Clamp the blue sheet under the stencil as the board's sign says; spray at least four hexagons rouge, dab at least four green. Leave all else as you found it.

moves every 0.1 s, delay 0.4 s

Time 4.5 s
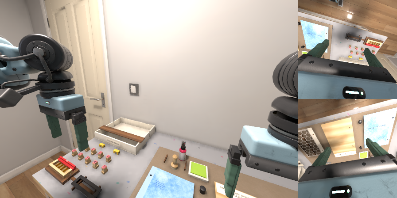C514 R550556280500600499410501543110e607536242 L445547312499600500410499544110e377511280 E525515

B521524495
B518521496
B516519496
B514516497
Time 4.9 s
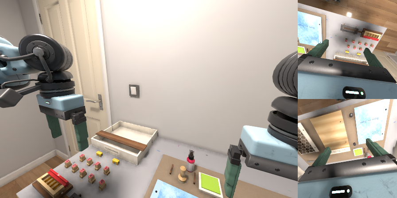C514 R550556280500600499410501543110e607536242 L446547312499600500410499544110e377511280 E526515

B511512497
B508509498
B505506499
hold
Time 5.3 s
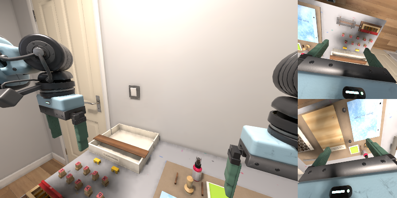C514 R550556280500600499410501543110e607536242 L446547312499600500410499544110e377511280 E525515

hold
hold
hold
hold
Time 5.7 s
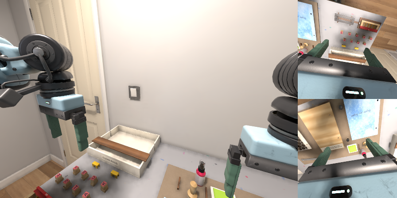C514 R550556280500600499410501543110e607536242 L446547312499600500410499544110e377511280 E526515

E500501
E492514
E475541
E454575
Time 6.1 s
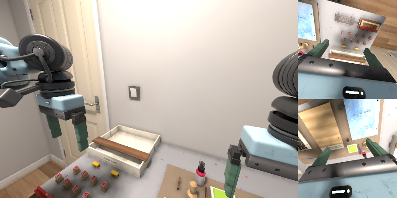C514 R550556280500600499410501543110e607536242 L445547312499600500410499544110e377511280 E525515

E437605
E428620
E429617
E442596
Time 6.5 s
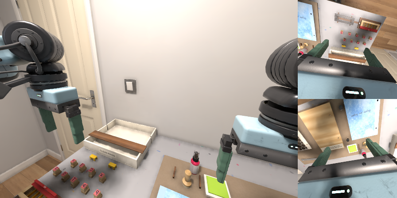C522 R546553284500600499406501535110e605533251 L439544307499600500407499536110e373507270 E521523

E463562
hold
hold
hold
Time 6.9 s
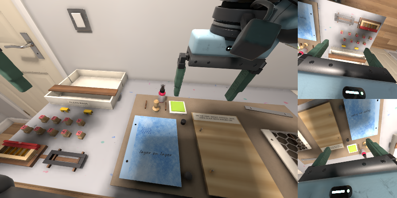C550 R527542299501600499400501506110e593522286 L418533290499600500400499507110e366497235 E504551

hold
hold
hold
hold
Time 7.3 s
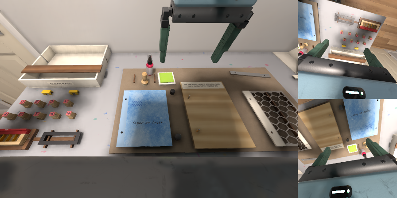C557 R522540303501600500400501500110e590520293 L414531286499600500400499500110e366495228 E500557

L499501500500499500500
L495502500501497499500
L490505500501495497500e493510492
L485508499501492495500e490515489
L482512499502490494500e487521487
L481516499502488493500e485528487
L482521500501487492500e485533488
L484524501500488491500e485538491
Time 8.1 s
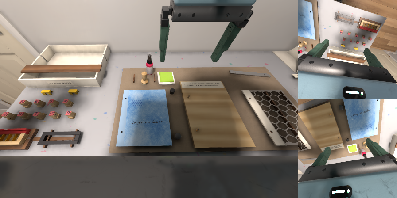C557 R522540303501600499400501500110e590520293 L411533286502600501400502495110e363498225 E500557

L489527503500489490500e487539494
L496529505500490490500e489542499
L503530507499492490500e491543503
L508528508499494490500e495540509
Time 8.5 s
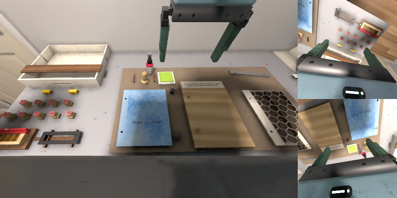C557 R522540303500600500400500500110e590520293 L403540286513599504404514477110e356513220 E500557

L513525509499496491500e498537512
L517522509499498493500e499533515
L518519509499499494500e501527515
L517514508499500495500e502522514
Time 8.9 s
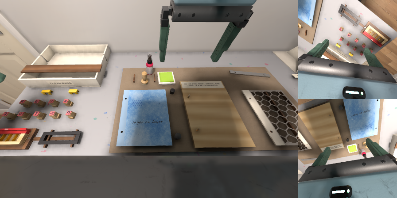C557 R522540303501600500400501500110e590520293 L402553288528596507411528464110e353531222 E500557

L514510506499500497500e502516512
L509506504499500498500e502510509
L504503502
hold
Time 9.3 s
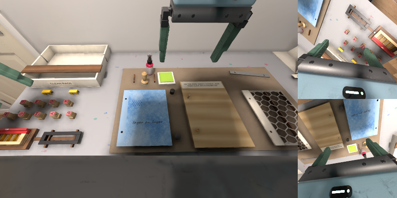C557 R522540303501600499400501500110e590520293 L409562292538592506416537461110e353543228 E500557

hold
R497513497500500502491e508500497 L513503500501502501494
R494527495500500505475e516498493 L527507500502505502483
R491540493500499507500e520501492 L540511500502507503500
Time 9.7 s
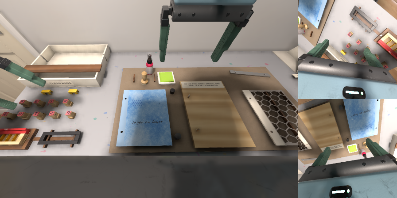C557 R522540303501600500400501500110e590520293 L412564293540591505417539460110e354546231 E500557

R489548491500499509479e517516496 L547513501502508504490
R488553490500500510500e515530499 L551515501502509504500e523519546
R488554490500500510491e514536499 L553516501502510504489e523510544
R489552490500499510500e512536498 L552515500502510504500e526504543
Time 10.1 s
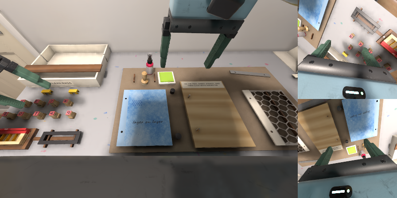C557 R521547301496600500400496500085e595519291 L420566293539592505414538465093e357554240 E500557

R490550491500499509500e511535496 L552516500502509504490e529505543
R492540493500500506500 L552516500502509503500e533502541
R495529496500500503500 L551517500502510503500e536502539
R498515498 L549518500502510503500e540506536
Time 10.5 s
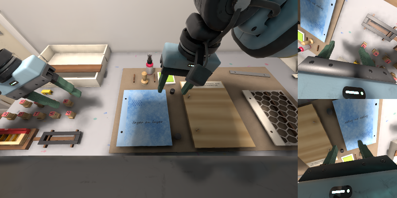C557 R515571297482598499402482499062e601534290 L441573293533594503408533478072e368560260 E500557

R500505499 L546519500501508503500e539504531
L536517500501505502500e528498521
L524514500e517499512
L511509500
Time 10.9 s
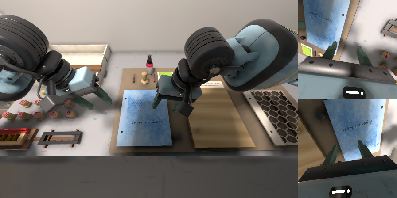C557 R512586294475597499403475498062e602542290 L464580294528596501404528493062e384562278 E500557

hold
hold
L500500500
R500502500 L500501500
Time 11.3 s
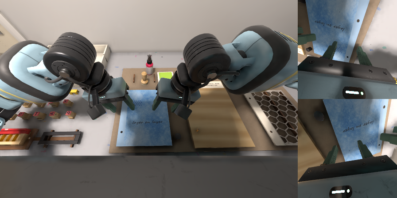C557 R512587294475597499403475498062e602542290 L477587293526597500403526499062e393562284 E500557

R500509500 L499507500
R500516500 L497514499501499500500
R500518500 L498517499
R500517500 L499515499
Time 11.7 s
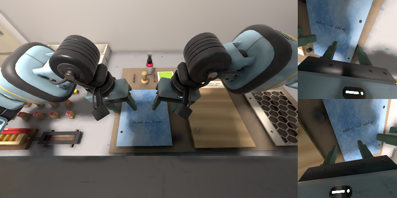C557 R512586294475597499403475498062e602542290 L478587294526597500403526499062e393562284 E500557

R500510500 L499509500
R500503500
hold
R500500500500500500479 L500500500500500500479
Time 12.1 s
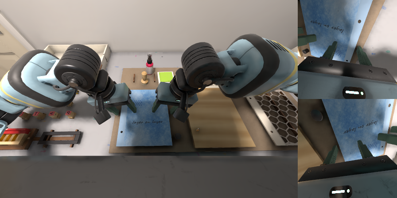C557 R512593294475597499403475498062e603547289 L477593293526597501404526498062e391566282 E500557

hold
hold
L502499500
hold
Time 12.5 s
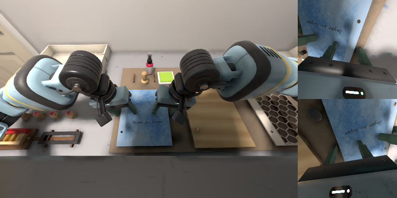C557 R512595294475597499403475498062e603547289 L477594293526597501404526498062e391566282 E500557

hold
hold
R500487500 L505488500
R506476500 L510477500
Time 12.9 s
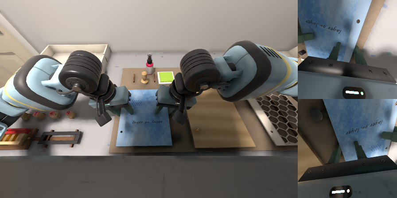C557 R513595294476597499403476498042e603547289 L476594293526597501403526498042e391566282 E500557

R522477500 L526477500
R538485501 L543484499
R550493501e544494466 L554492499
R554498501 L558497500
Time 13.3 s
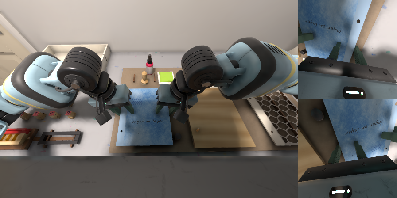C557 R514590294476597499403476498042e604544289 L478590294525597501403525498042e393564284 E500557

R555499501500500500500 L559499500
R556500500 L560500499
R556500500 L560499499
R556500501 L559499499
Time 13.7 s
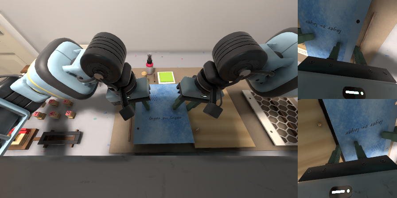C557 R534586295475597499403475498042e621542275 L497586294525597501403525498042e413562294 E500557

R556500501 L559499499
R554500500 L556500499
R545500500 L548500499
R534499500 L536500499
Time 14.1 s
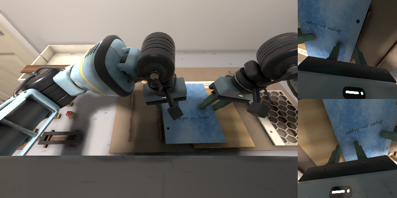C557 R558586295475597499403475498042e636542255 L522586294525597501403525498041e436559298 E500557

R518499500 L520499500
R505500500
hold
L501500499
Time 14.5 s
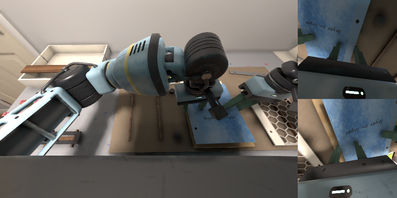C557 R577586295475597499403475498041e642541239 L541586294525597501403525498041e454556296 E500557

R499500500500500500500
R499503500 L501503500500501499500
R498509501500501499500 L500510501
R497514501500502499500 L500515502500502499500
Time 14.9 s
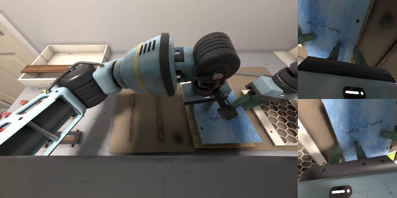C557 R579586295475597499403475498041e643541238 L543586294526597501403526498041e456555296 E500557

R497515500 L500516501
R498512499 L501513500
R499506500 L501507499500500499500
R499502500
hold
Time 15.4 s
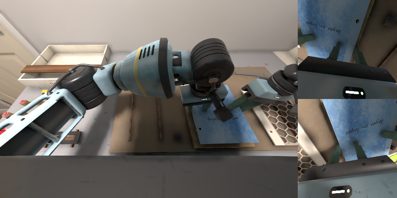C557 R579590295477597499403477500042e642542238 L543590295526596501404526500042e455558296 E500557

hold
R499500500500500501512 L501501499500500499513
hold
hold
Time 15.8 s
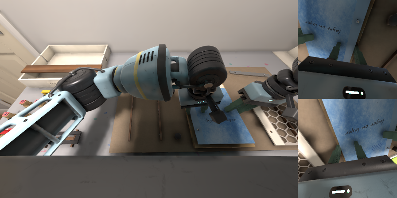C557 R579593295477597500403477500041e643542238 L543593295527596501404527500041e454559296 E500557

hold
R502496500 L496498502499500500500
R507486499 L489489506
R518479499500500497497 L477482512500500503500
R534479498501499490500 L463483519500500507500
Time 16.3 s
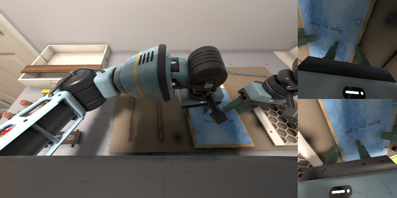C557 R579593295476597500403476500053e643542238 L543592295527596501404527500054e454559296 E500557

R546485498501499485493 L453489525500500509500e472491506
R551494498500499484500 L448494527500499510500e467487506
R546503497499499487500 L448498527499499510500e464481505
R532510498500500493500 L449500527499500510500e467475504
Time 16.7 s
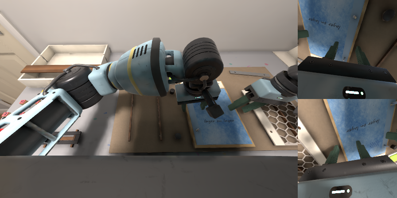C557 R584587295479598500402479500050e643540234 L536587298524597501403524500054e448555298 E500557

R517511499 L455501524500500510500e472476502
R507506499 L465501519500499508500e480484500
L477501512500499505500
L490501505
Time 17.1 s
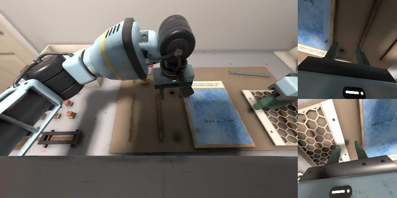C557 R604585293499600500400499498044e645539228 L514585310511599500401511499054e433548300 E500557

L498500501
hold
hold
hold
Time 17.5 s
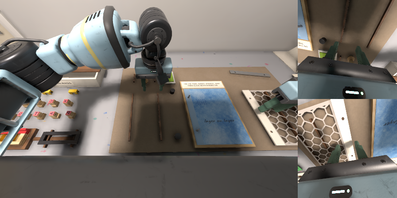C557 R607587293500600500400500499044e645539227 L501585317501600500400501498054e427544300 E500557

R499509501
R498517501499499500500
R499519500
R500516500
R500510499
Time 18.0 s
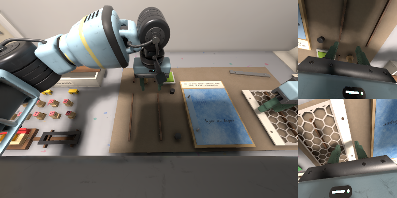C557 R607587293500600500400500499044e645539227 L501585317501600500400501498054e427543300 E500557

hold
hold
R500501500500500500460
R500501500500500500460
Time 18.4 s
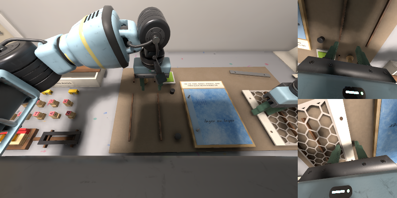C557 R606595293500600499400500498044e645540227 L501585317501600500400501498054e427543300 E500557

R500501500500500500460
R500501500500500500490
R500502500500500500490
R500502500500500501490
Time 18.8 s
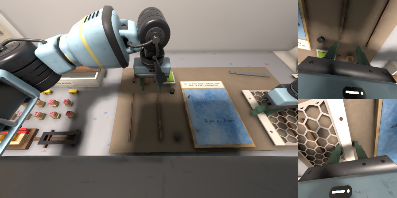C557 R606595293500600500400500498034e645540227 L501585317501600500400501498054e427543300 E500557

R500502500500500501490
hold
hold
hold
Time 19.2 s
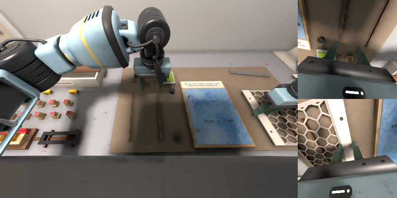C557 R606595293500600500400500498029e645540227 L501585317501600500400501498054e427543300 E500557

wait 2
R492493500
R482484500
R467480501e497499522
R455483501e495498531
R449486501
R447490501
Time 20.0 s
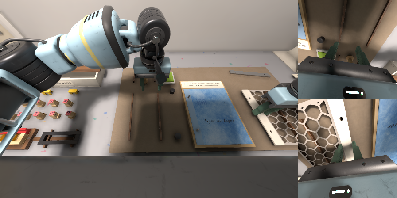C557 R603591293500600500400500498029e644540229 L501585317501600500400501498054e427543300 E500557

R447493501 L500500500
R447495500
R446496500e474499548
R446498501e471498547
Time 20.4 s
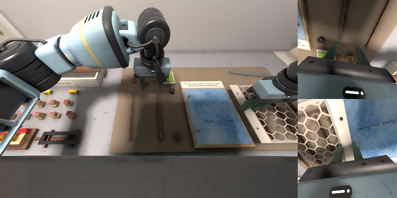C557 R582585294500600500400500498029e640540245 L501586317501600500400501498054e427543300 E500557

R447499501500500501500e467501545
R451502501e465502540
R461505500e471502530
R474507500
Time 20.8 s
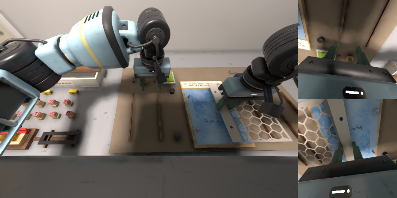C557 R559584294501600500400501498029e629540266 L501586317501600500400501498054e427544300 E500557

R487505500
hold
hold
hold
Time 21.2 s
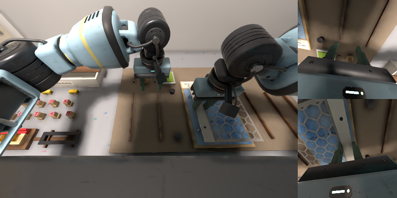C557 R542585294501600500400501498029e617541280 L501586317501600500400501498054e427544300 E500557

R502505501
R504510501
R504512501
R502512500
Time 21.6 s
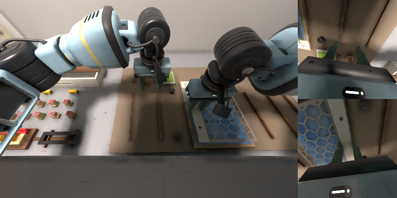C557 R541586294500600500400500498029e616541280 L501585317501600500400501498054e427543300 E500557

R500512500
R500512500
R500507500
hold
